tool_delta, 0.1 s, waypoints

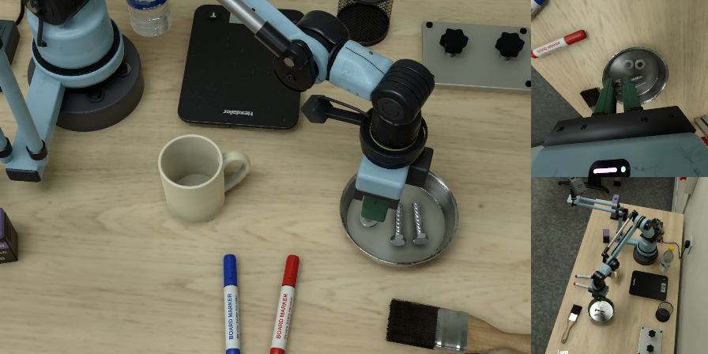R 134 841 477, 0 100 0, 30 0 96, 17. Camera 1820, 0 85 52, 100 0 0

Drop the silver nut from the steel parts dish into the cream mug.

R506500490500500500483
